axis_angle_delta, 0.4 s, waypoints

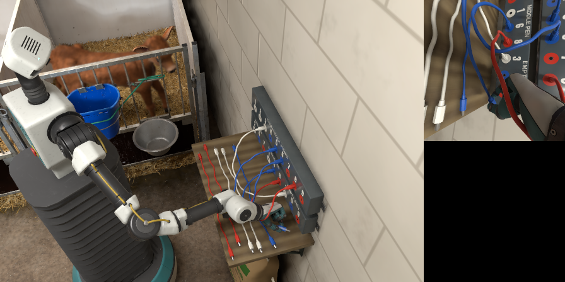R 443 -682 75, 19 -63 -75, 93 37 -7, 3, tips 15 35 124, 16 59 126, 7 45 62, -10 43 55, -22 42 50. Base. Camera -161 -1123 1350, 40 54 -74, 76 -64 -5

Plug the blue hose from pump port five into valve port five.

position: -0.3 -0.4 1.0; rotation: -0.05 0.89 0.45 2.4; gripper: 0.0; thumb: 0.1 1.6 -0.5; index: 0.2 -1.6 -0.6; middle: 0.0 0.0 0.0; ring: 0.0 0.0 0.0; little: 0.0 0.0 0.0
base: 0.0 0.0 0.0
